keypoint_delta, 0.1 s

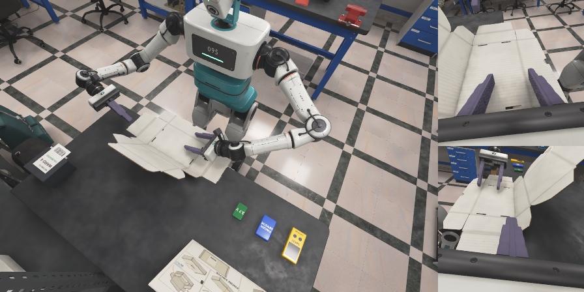R -364 763 592, 75 39 -53, -57 0 -82, 0. L -75 818 520, -71 51 48, 54 -4 84, 72. Base. Camera 847, 5 85 52, 100 -6 0

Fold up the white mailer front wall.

R536520558499493491498493492 L445469510507547446550543514 B500500500
